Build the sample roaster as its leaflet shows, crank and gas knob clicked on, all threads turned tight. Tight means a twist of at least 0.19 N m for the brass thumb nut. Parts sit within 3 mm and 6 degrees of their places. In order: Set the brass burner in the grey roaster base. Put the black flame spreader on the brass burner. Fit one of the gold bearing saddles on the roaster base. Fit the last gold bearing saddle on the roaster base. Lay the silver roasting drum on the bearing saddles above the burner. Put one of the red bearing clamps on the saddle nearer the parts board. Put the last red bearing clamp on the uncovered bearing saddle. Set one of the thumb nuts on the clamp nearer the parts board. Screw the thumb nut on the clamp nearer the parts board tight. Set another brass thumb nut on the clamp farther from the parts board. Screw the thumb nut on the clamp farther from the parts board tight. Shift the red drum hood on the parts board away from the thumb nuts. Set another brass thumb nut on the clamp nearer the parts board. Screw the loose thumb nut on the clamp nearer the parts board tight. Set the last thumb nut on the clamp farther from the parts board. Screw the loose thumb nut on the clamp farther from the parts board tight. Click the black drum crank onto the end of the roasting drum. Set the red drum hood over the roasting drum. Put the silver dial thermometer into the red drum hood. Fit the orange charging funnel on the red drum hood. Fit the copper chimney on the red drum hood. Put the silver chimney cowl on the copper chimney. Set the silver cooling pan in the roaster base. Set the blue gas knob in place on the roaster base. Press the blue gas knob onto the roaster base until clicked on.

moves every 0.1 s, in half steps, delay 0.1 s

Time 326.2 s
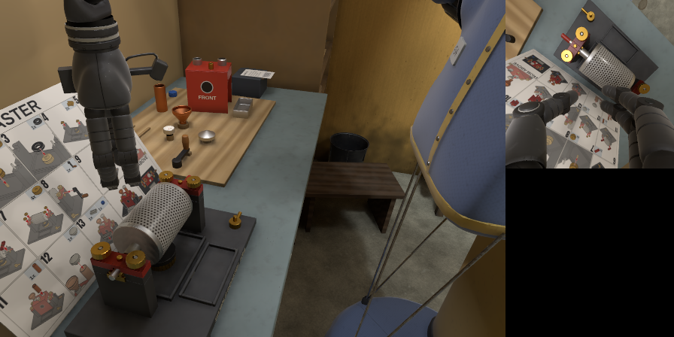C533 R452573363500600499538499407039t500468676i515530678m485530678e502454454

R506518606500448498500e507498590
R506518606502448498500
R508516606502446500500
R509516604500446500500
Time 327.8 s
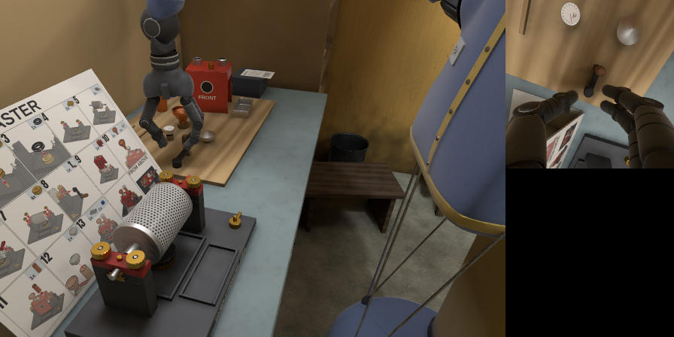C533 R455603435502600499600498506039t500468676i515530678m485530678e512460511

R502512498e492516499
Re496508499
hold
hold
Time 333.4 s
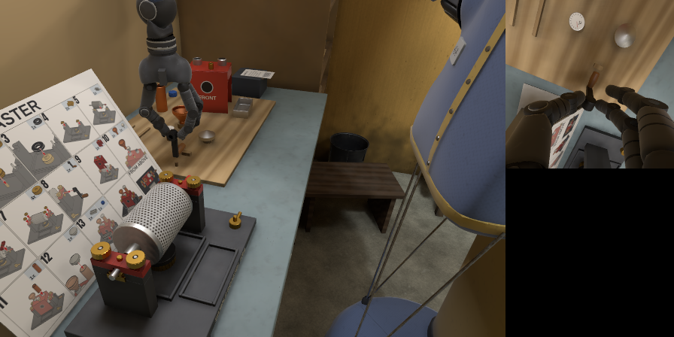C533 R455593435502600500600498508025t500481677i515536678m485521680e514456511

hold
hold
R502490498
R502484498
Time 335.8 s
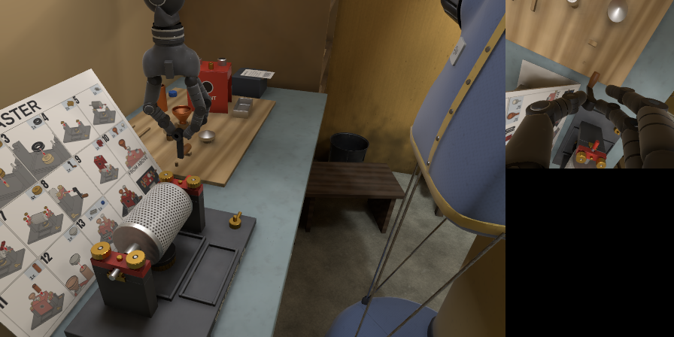C533 R462586418500600498599500510023t500483677i515536678m485521681e515451505

R540502415e478508461
R535506424496498501500e478514463
R531510435e481514466
R523514450e484514474
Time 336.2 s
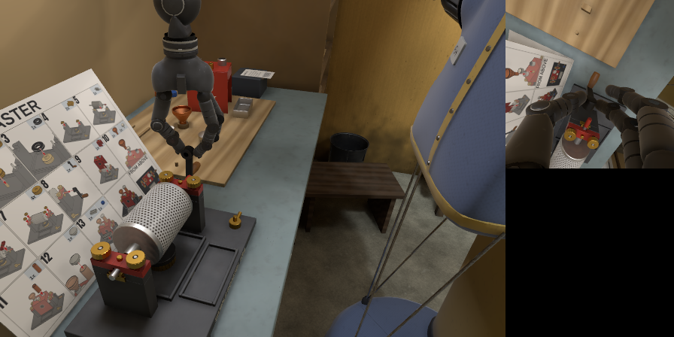C533 R471587400499600496599501512023t500483677i515536678m485521681e510452493

R517516465498500502500
R509520480
R505520493
R502512498
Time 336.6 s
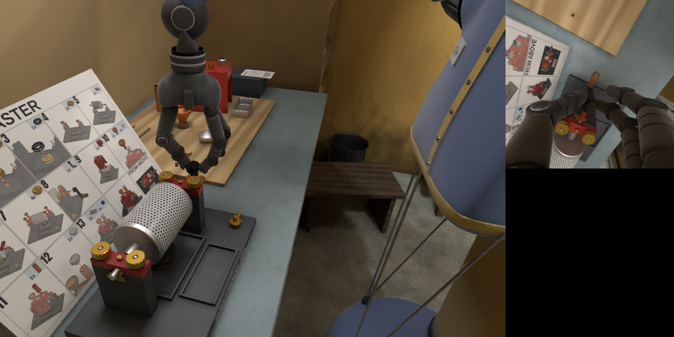C533 R473592395498600496599502512023t500483677i515536678m485521681e507455490

hold
hold
hold
R501496494499498496500
R500496488497498494500
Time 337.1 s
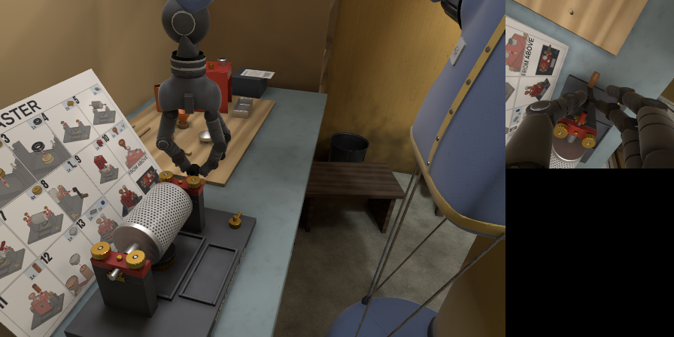C533 R473592395498600495599502512023t500483677i515536678m485521681e507456490

R498496486497498494500
R500496488497498496500
R501496490
R501498490500500498500
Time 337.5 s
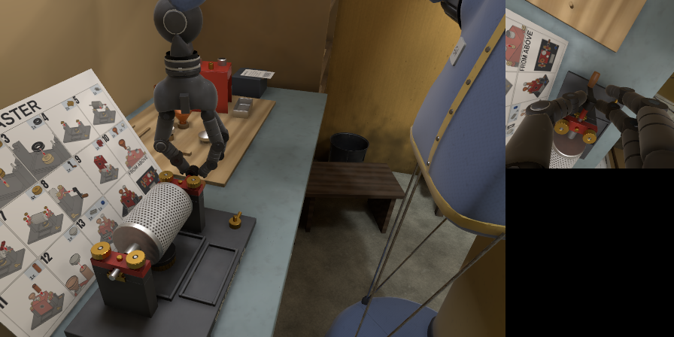C533 R473592393502600494599499513023t500483677i515536678m485521681e506457490

R498498488
R498498488
R501498490
R501498490
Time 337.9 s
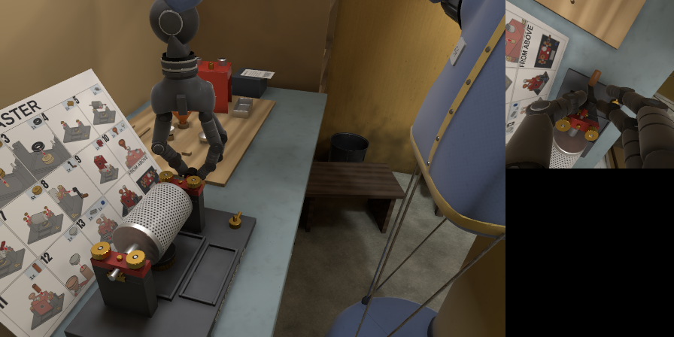C533 R472592391503600493599498513023t500483677i515536678m485521681e505457488

R501496490
R499496490
R499496490
R500498488
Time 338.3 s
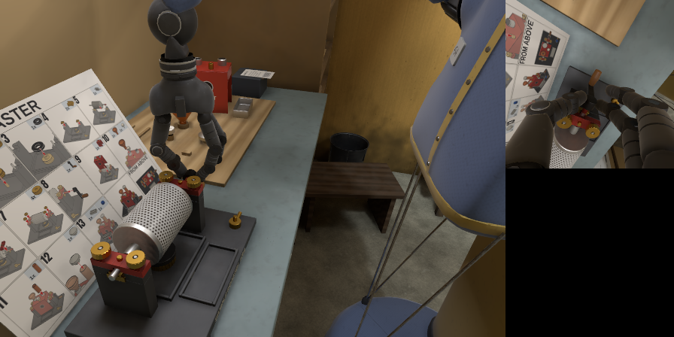C533 R472592389503600493599498513023t500483677i515536678m485521681e505458487

R501496490
hold
hold
hold
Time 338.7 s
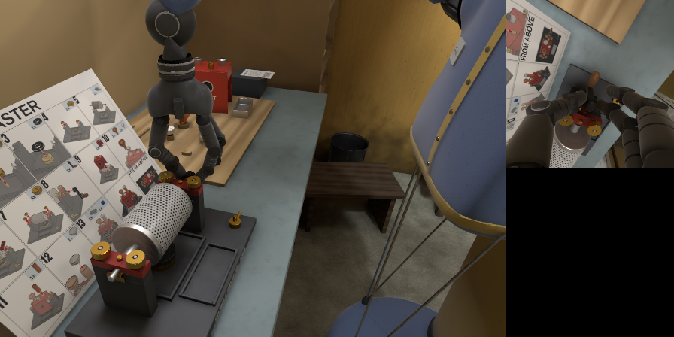C533 R471592388503600493599498513022t500484677i515536678m485521681e504458486

R501498496
R499498494
R499496490
R501496490
R500496488
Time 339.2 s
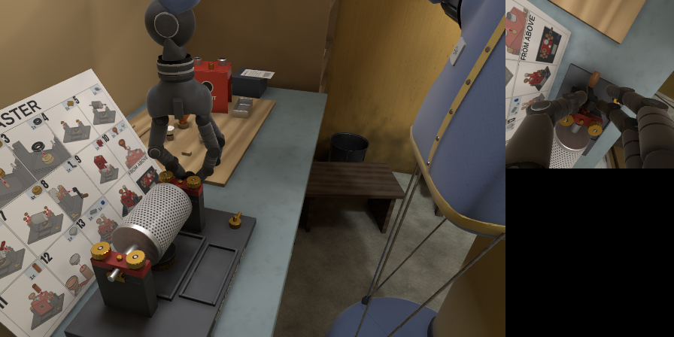C533 R471592388503600494599498513022t500484677i515536678m485522681e504458485

R500496488
R501498490
R501500490
R501500490
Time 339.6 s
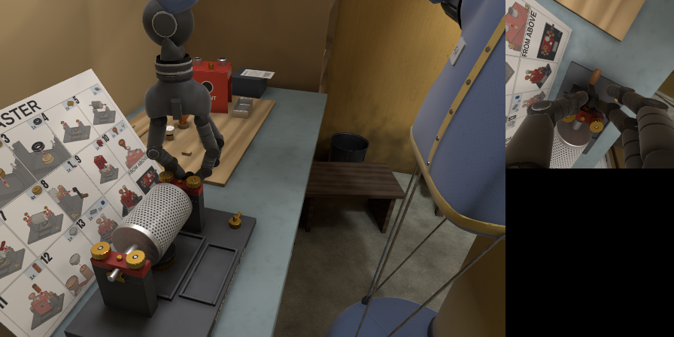C533 R471592386503600494599498513020t500486676i515536678m485520681e504458484

hold
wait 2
R501500496
R502500498
R504500499
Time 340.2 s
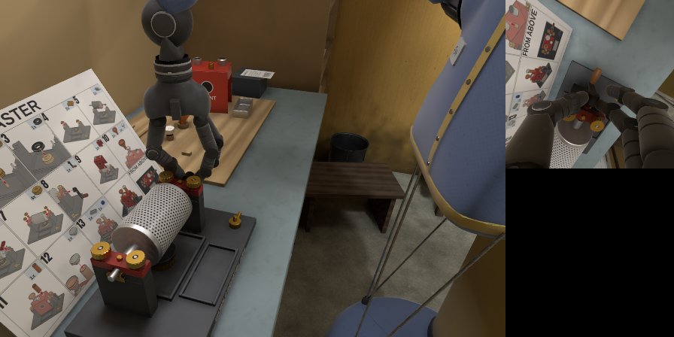C533 R471592386503600494599498513019t500487676i515536678m485520681e504458483

R504500501e501498504
R505500503
R505500505
R505500507
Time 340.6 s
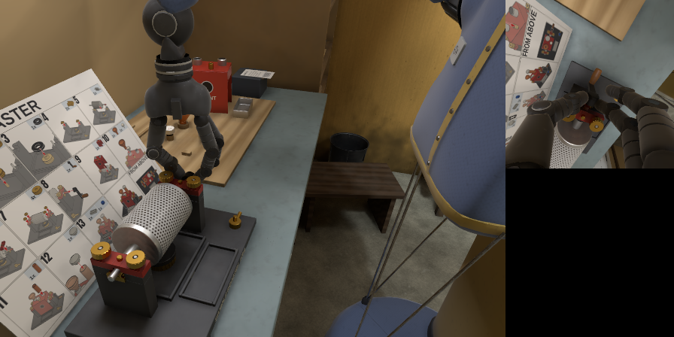C533 R471592386503600493599498513019t500486676i515536678m485520680e504457484

R501500496
hold
hold
hold
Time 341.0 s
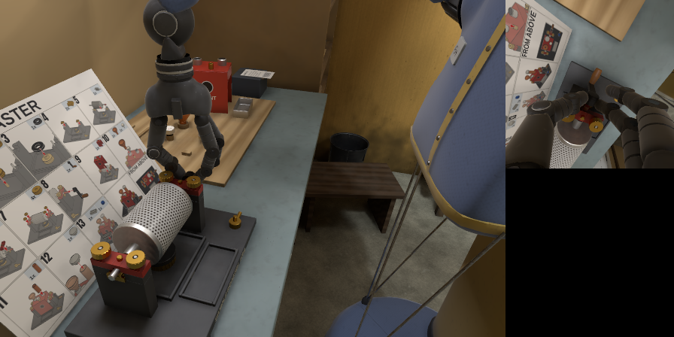C533 R471592386503600493599498513019t500486676i515536678m485520680e504457484

hold
hold
R501500494
R499500492
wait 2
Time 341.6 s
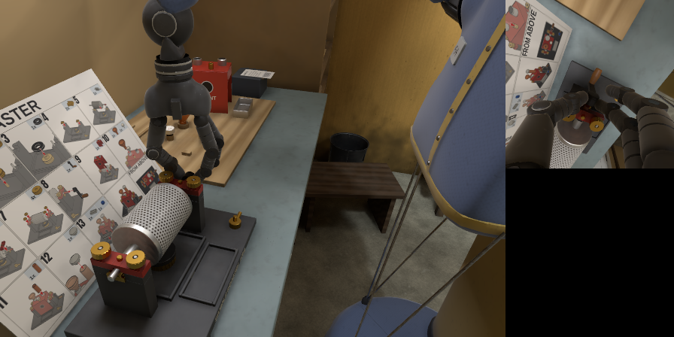C533 R471592386503600493599498513019t500486676i515536678m485520680e504457483

Rt500496501m500491497
Rt500499500m500497499
Ri500501500m500501500
Rt500500499i500503500m500503500
R501500496t500498500i500504500m500503500
Rt500496500i500505500m500504500
Rt500481501i500510500m500514499
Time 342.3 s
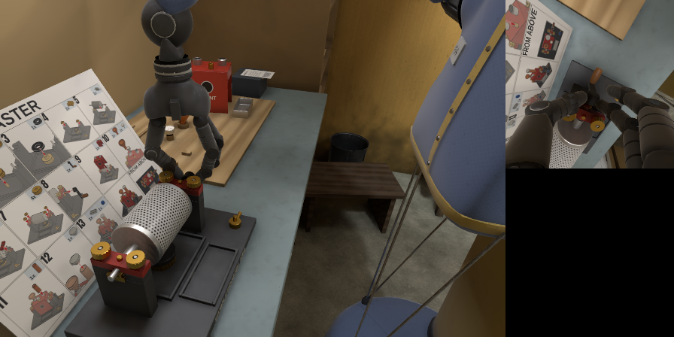C533 R470592385503600493599498513024t500484676i515539678m485523680e504457483

Rt500479500i500506500m500511498
Rt500481500i500502500m500506498
Rt500487500i500497500
Ri500494500
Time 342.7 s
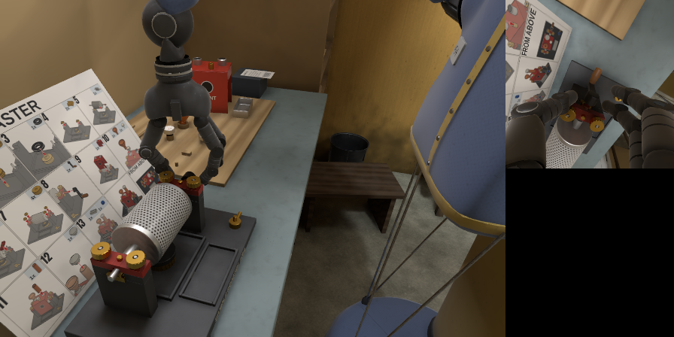C533 R471592386503600493599498513051t500466676i515546678m485533679e504457483

Ri500493500
Rt500498501i500493500
Rt500500501i500493500
Rt500501501i500494500
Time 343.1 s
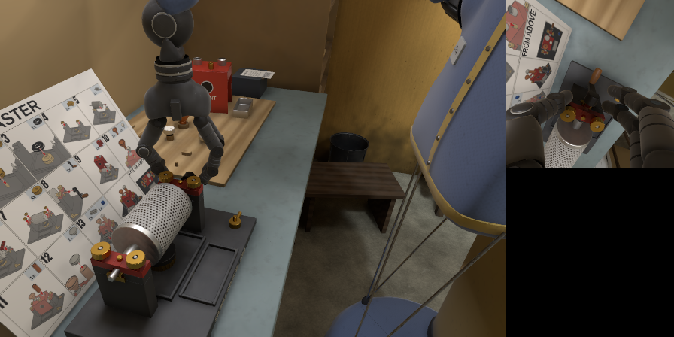C533 R471592386503600493599498513054t500459676i515538678m485533678e504457483

Rt500502501
Rt500503501
Rt500504500
Rt500503500
